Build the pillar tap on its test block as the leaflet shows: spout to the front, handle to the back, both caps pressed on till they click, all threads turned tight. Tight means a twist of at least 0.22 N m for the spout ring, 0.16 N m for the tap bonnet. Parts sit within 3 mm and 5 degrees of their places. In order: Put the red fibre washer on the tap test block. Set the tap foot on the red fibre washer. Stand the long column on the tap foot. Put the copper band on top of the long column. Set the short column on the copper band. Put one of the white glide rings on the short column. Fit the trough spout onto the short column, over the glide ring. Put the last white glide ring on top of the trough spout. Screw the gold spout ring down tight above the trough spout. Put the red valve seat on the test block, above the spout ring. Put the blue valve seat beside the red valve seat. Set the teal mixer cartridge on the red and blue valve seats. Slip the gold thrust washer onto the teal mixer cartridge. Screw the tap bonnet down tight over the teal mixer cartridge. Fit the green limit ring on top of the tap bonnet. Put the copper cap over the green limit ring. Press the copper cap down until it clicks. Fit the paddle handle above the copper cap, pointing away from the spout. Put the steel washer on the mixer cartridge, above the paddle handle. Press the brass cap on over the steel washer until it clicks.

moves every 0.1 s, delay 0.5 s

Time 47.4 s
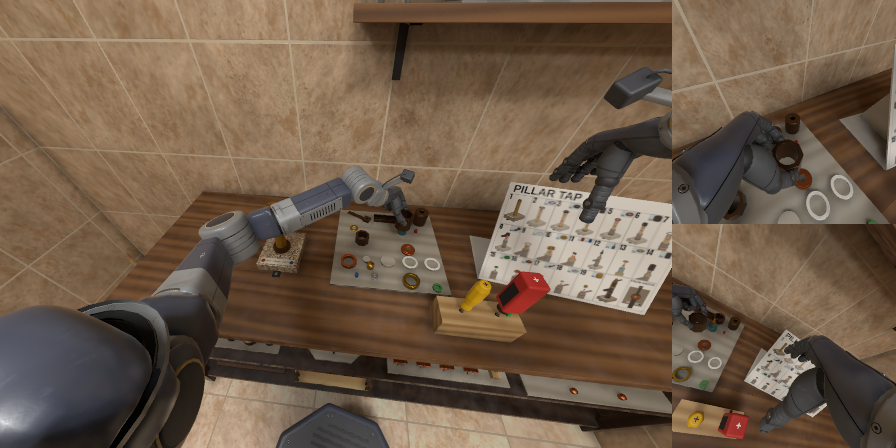C544 R600556327500600500532500595096t515488623i521606624m504606625r487607622l472604602e621557252 L550612378554582483470500405026t514481624i514425626m506455563r490458557l478458551e443584328 E518544

L452476497500504500500e472497487
L451478497500503500500e473497486
L450482497500503500500e475498485
L449485497500503500500e477500484
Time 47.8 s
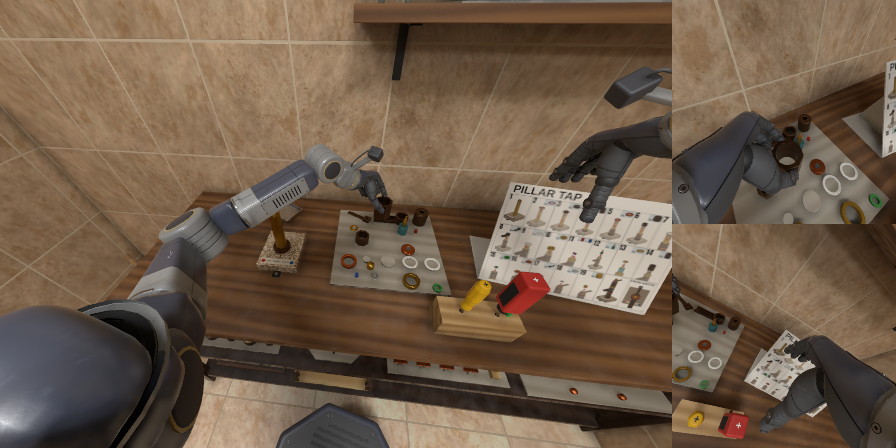C544 R600556328500600500531500595096t515488623i521606624m504606625r487607622l472604602e622557253 L531599377554582481466500406026t514481624i514425626m506455563r490458556l478458551e428581326 E518544

L449488497499503500500e479502483
L449490497499504499500e481503483
L448492498500504499500e482502483
L448494498500503500500e484500484
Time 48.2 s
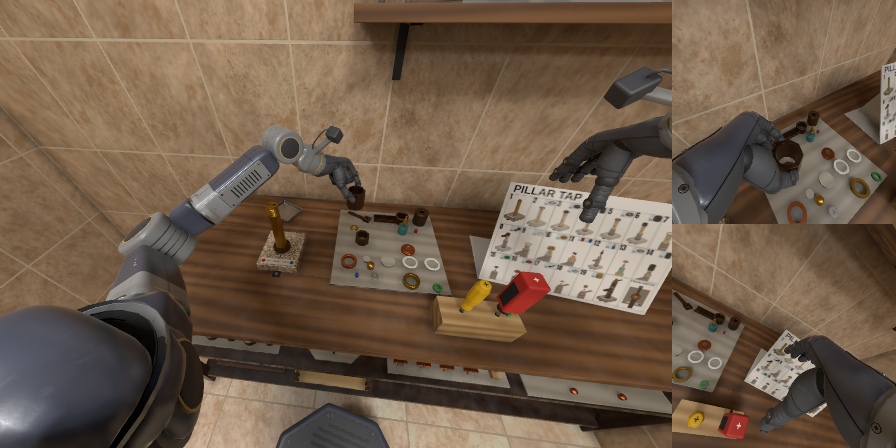C544 R600556328500600500532500595096t515488623i521606624m504606625r487607622l472604602e622557253 L510589376553582479462500408026t514481624i514425626m506455563r490458556l478458551e414579320 E518544

L449494497500503501500e486498486
L450495496500503500500e488498488
L452495497499503500500e490497489
L462499498e494498493
